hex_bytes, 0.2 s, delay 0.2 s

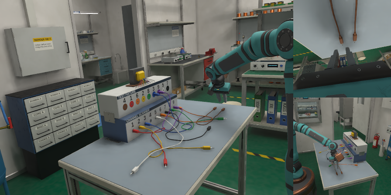R 414 410 1323, 29 87 39, -80 0 60, 24. Camera 481, -2 26 97, 100 9 0

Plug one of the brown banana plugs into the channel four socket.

8738098BD80C673807C92
